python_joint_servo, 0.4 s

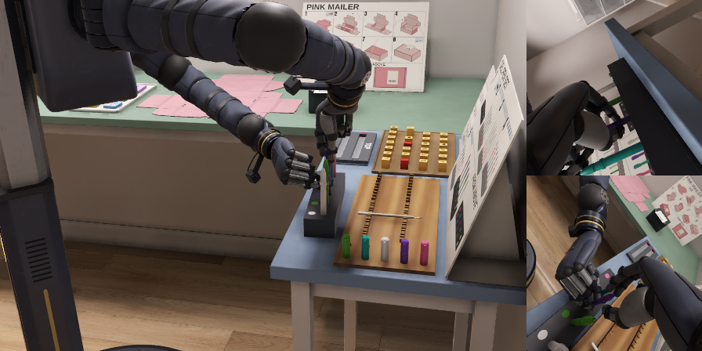R joints 92 71 -113 109 113 -41 -51, 450 -265 132, 0 -1 -100, 31 95 -1, 20, tips 15 29 125, 23 64 125, 6 64 126, -10 41 66, -22 40 59. L joints 47 5 -92 78 -17 3 -16, 445 -260 67, 70 -66 -26, 69 73 1, 0, tips 16 -36 123, 16 -55 125, 7 -45 63, -10 -43 56, -22 -42 51. Torso joints 743. Base. Camera -205 -1308 615, 40 83 -39, 89 -45 -5
right.servo_j([1.605, 1.246, -1.979, 1.901, 1.966, -0.724, -0.887])
right.gripper.move(0.020)
right.move_thumb(0.015, 0.029, 0.125)
right.move_index(0.023, 0.064, 0.125)
right.move_middle(0.006, 0.064, 0.126)
right.move_ring(-0.010, 0.041, 0.066)
right.move_little(-0.022, 0.040, 0.059)
left.servo_j([0.818, 0.082, -1.611, 1.356, -0.300, 0.046, -0.284])
left.gripper.move(0.000)
left.move_thumb(0.016, -0.036, 0.123)
left.move_index(0.016, -0.055, 0.125)
left.move_middle(0.007, -0.045, 0.063)
left.move_ring(-0.010, -0.043, 0.056)
left.move_little(-0.022, -0.042, 0.051)
torso.move(0.743)
base.move(0.000, 0.000, 0.000)

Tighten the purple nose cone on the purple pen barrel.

right.servo_j([1.549, 1.022, -1.887, 1.615, 2.223, -1.237, -1.685])
right.move_thumb(0.015, 0.028, 0.124)
right.move_index(0.023, 0.063, 0.126)
right.move_ring(-0.010, 0.040, 0.065)
right.move_little(-0.021, 0.040, 0.059)
left.servo_j([0.824, 0.085, -1.615, 1.365, -0.297, 0.039, -0.280])
left.gripper.move(0.001)
left.move_thumb(0.018, -0.057, 0.115)
left.move_index(0.020, -0.036, 0.117)
left.move_middle(0.007, -0.044, 0.063)
left.move_ring(-0.011, -0.042, 0.056)
torso.move(0.740)
